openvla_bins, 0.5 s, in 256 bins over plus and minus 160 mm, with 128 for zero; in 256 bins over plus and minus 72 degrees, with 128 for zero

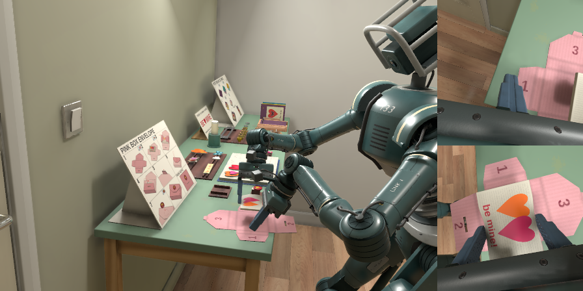R 113 178 1296, -8 97 -23, -100 -6 6, 81. L 99 223 1131, -54 80 27, 6 -28 96, 0. Base. Camera 597, 4 -96 -29

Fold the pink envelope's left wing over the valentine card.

124 159 125 128 128 127 185 126 162 141 126 129 129 0 128 128 128
